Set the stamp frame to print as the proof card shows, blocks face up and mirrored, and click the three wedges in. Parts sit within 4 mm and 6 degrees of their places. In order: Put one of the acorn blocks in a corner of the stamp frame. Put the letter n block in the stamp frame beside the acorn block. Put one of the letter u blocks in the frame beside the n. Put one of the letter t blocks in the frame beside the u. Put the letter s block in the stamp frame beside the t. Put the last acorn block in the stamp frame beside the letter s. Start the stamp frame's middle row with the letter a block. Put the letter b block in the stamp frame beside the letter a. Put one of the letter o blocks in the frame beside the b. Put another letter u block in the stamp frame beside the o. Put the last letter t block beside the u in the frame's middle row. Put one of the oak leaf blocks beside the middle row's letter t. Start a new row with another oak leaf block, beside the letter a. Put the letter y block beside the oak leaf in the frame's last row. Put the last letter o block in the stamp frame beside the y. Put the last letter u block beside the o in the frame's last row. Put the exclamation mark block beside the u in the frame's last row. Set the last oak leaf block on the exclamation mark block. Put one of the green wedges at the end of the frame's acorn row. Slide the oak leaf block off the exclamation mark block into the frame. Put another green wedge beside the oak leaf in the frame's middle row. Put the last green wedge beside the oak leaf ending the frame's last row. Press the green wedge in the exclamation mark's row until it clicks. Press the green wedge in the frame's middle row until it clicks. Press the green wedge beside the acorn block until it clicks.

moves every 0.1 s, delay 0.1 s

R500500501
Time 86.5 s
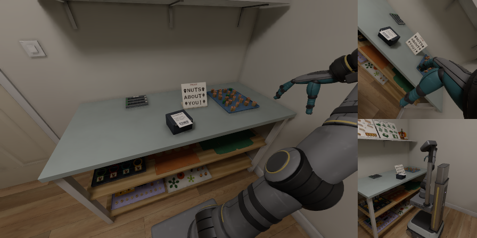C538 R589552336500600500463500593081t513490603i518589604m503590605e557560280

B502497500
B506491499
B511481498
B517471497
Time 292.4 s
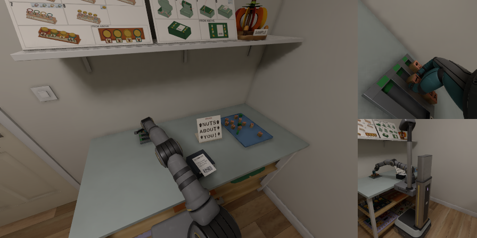C538 R439662413497600507464493593010t512524604i512556605m505537553e490597321

Rt500506498i501493498m500501500
Rt500502500i500498500
Rt500499500i500501500m500499500
Rt500499500i500501500m500499500
Rt500498500i500502500
Rt500498500i500502500
Rt500498500i500502500
Rt500498500
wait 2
R500498500
R500487500
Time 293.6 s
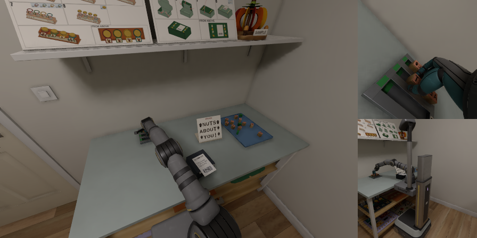C538 R439662413497600507464493593016t512520604i512559605m505537553e490597321

R502470500500499500500t500498500i500501500m500500501
R509435500501495500500m500500505
R519408499500490500500m500499506
R533410498500482500500m500499506
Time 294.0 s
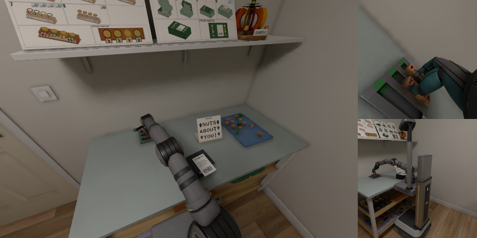C538 R439656413497600507464493593017t512519604i512560605m505537554e492593320

R546433497500475500500m500500505
R555462496500469500500t501500500m500501503
R559478496500466501500
R560488496500465501500m500501501
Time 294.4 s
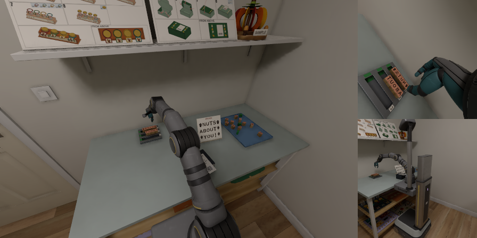C538 R453627413496600507440492580018t512518604i512561606m506536561e506579320

R560492497500465501500
R556492497500468501500
R550489498500471501500
R538487498499478501500
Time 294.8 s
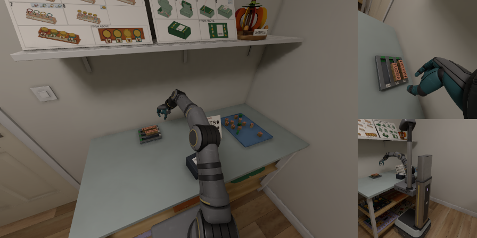C538 R473623412493600505414491550018t513518604i512561606m506537562e522580324

R527487499499484500500
R515491499
R507496499
hold
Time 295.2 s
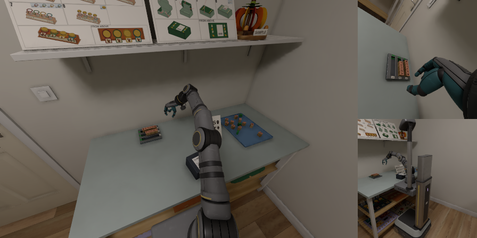C538 R483619411491600503405491530018t513518604i512561606m506537562e524588329

R500500500500500500500
R500500500
hold
hold
hold
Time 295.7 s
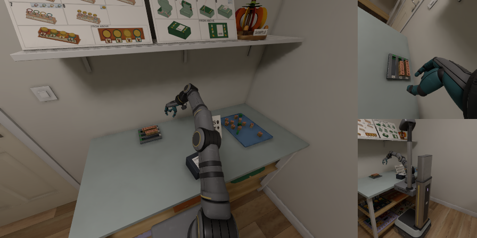C538 R484619411492600503405491529018t513518604i512561606m506537562e525589329

hold
hold
hold
R499500500
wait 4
B500496500
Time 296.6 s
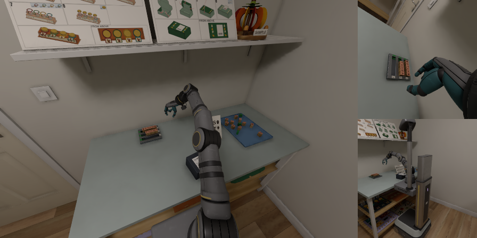C538 R484619411492600503405491529018t513518604i512561606m506537562e525589329

B500488500
B500478500
B500469500
B500461500
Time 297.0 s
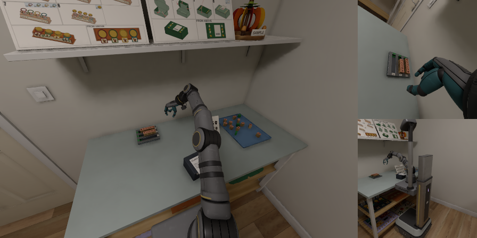C538 R484619411492600503405491529018t513518604i512561606m506537562e525588329

B500453499
B499446499
R502499500 B499440499
B500435500
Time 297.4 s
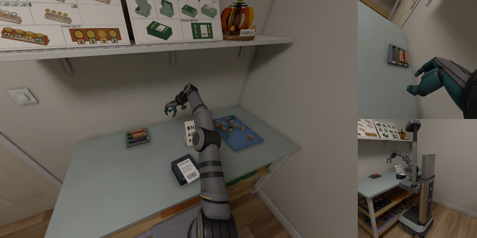C538 R484619411492600503405491529018t513518604i512561606m506537562e522588328

B500430500
B500427499
B499425499
B500424499
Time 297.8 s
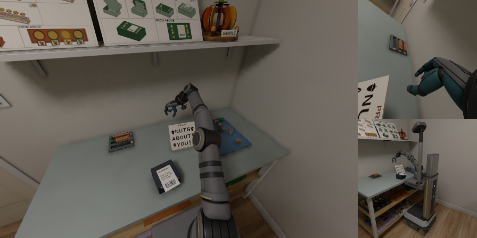C538 R484619411492600503405491529018t513518604i512561606m506537562e521588327

R500500500 B500424500
B500426499
B499429499
B499432499
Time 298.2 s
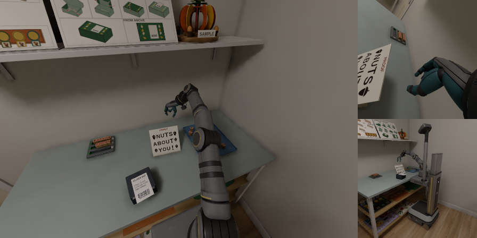C538 R484619411492600503405491529018t513518604i512561606m506537562e521588327

B500436500
B500442500
B500449500
B500457500
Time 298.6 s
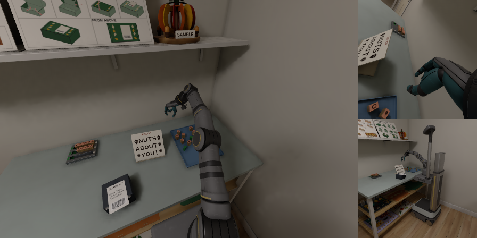C538 R484619411492600503405491529018t513518604i512561606m506537562e522588328

B500465500
B500474499
B500482499
hold
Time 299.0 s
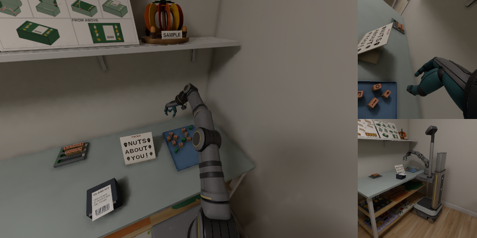C538 R484619411491600503405491529018t513518604i512561606m506537562e523588328

hold
hold
hold
hold
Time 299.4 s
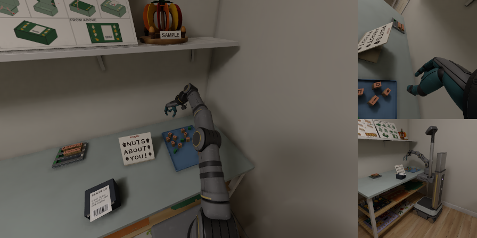C538 R484619411492600503405491529018t513518604i512561606m506537562e525588329

hold
hold
R500508500
R500518500
R499534500
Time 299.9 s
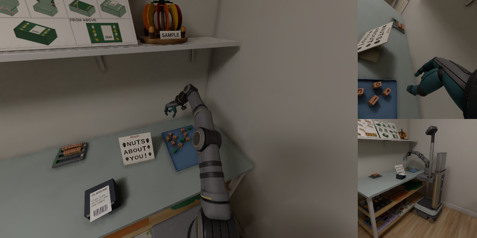C538 R484620411492600503405491529018t513518604i512561606m506537562e525588329

R499545500
R498555500
R498558500500499500500
R498556499
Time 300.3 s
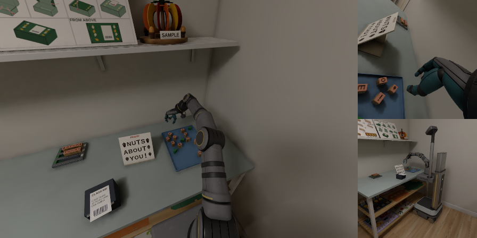C538 R483634411492600502405491529018t513518604i512561606m506537562e528587328

R498550499
R499538500
R500527500
R500514500
